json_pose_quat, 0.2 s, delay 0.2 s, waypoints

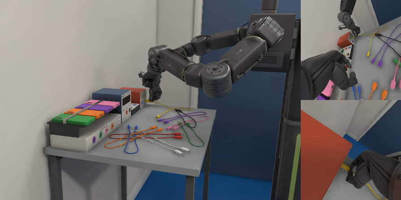R 619 -161 844, 14 36 -92, -10 -92 -37, 0, tips 13 32 90, 15 46 92, 6 37 53, -9 36 47, -19 35 43. L 510 183 982, 0 0 -100, -59 81 0, 6, tips 15 -26 91, 15 -52 92, 5 -37 62, -8 -34 55, -18 -33 50. Base. Camera 174 1392 1255, 27 -93 -24, -96 -28 1
{"right": {"position": [0.619, -0.161, 0.844], "rotation": [0.186, -0.979, 0.063, -0.061], "gripper": 0.000, "thumb": [0.013, 0.032, 0.090], "index": [0.015, 0.046, 0.092], "middle": [0.006, 0.037, 0.053], "ring": [-0.009, 0.036, 0.047], "little": [-0.019, 0.035, 0.043]}, "left": {"position": [0.510, 0.183, 0.982], "rotation": [0.001, -0.307, 0.952, 0.000], "gripper": 0.006, "thumb": [0.015, -0.026, 0.091], "index": [0.015, -0.052, 0.092], "middle": [0.005, -0.037, 0.062], "ring": [-0.008, -0.034, 0.055], "little": [-0.018, -0.033, 0.050]}, "base": [0.000, 0.000, 0.000]}

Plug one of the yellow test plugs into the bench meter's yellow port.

{"right": {"position": [0.624, -0.164, 0.845], "rotation": [0.186, -0.979, 0.061, -0.064], "thumb": [0.015, 0.036, 0.088], "index": [0.017, 0.038, 0.088], "middle": [0.006, 0.038, 0.053], "ring": [-0.009, 0.036, 0.048], "little": [-0.018, 0.035, 0.044]}, "left": {"position": [0.512, 0.184, 0.981], "rotation": [0.000, -0.307, 0.952, 0.000], "thumb": [0.014, -0.026, 0.091], "index": [0.014, -0.053, 0.092], "ring": [-0.009, -0.034, 0.055], "little": [-0.018, -0.033, 0.049]}}
